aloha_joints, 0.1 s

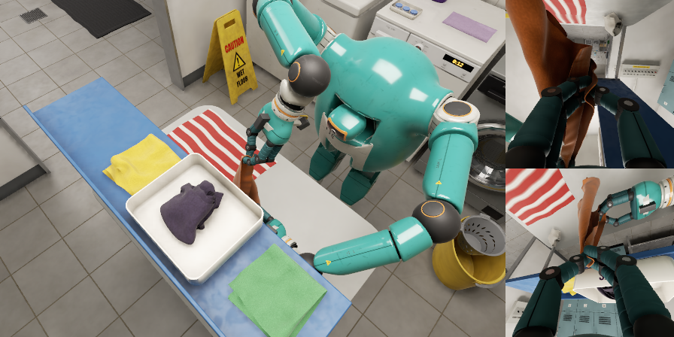R joints 145 36 -100 70 110 -94 -11, 540 -45 1228, 35 -24 -91, 39 91 -8, 0, tips 0 -5 145, 12 0 144, -12 4 148. L joints 102 44 -107 66 33 55 -30, 587 -39 1033, 0 -100 -10, 100 0 1, 0, tips 0 4 145, 12 -5 147, -12 -1 147. Torso joints 460. Base. Camera 845 239 1809, -41 -37 -83, -70 72 2
[1.772, 0.766, -1.862, 1.149, 0.577, 0.952, -0.526, 0.00, 0.000, 0.004, 0.145, 0.012, -0.005, 0.147, -0.012, -0.001, 0.147, 2.539, 0.635, -1.751, 1.220, 1.928, -1.637, -0.189, 0.00, 0.000, -0.005, 0.145, 0.012, 0.000, 0.144, -0.012, 0.004, 0.148, 0.460, 0.000, 0.000, 0.000]

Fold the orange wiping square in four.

[1.793, 0.798, -1.879, 1.193, 0.563, 0.924, -0.517, 0.00, 0.000, -0.026, 0.124, 0.012, 0.022, 0.131, -0.012, 0.024, 0.131, 2.535, 0.652, -1.746, 1.247, 1.928, -1.627, -0.245, 0.00, 0.000, 0.025, 0.124, 0.012, -0.019, 0.133, -0.012, -0.023, 0.131, 0.460, 0.000, 0.000, 0.000]
